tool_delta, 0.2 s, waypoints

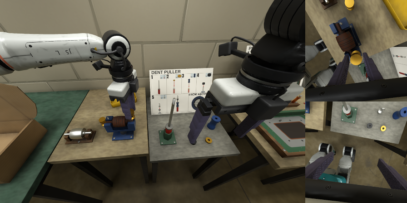R 174 262 149, 0 100 0, 99 0 12, 128. L -94 338 297, 0 100 0, 19 0 98, 40. Base. Camera 475, 0 68 73, 100 0 0

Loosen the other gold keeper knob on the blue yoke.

R500500500 L500500500500500559500 B500500500
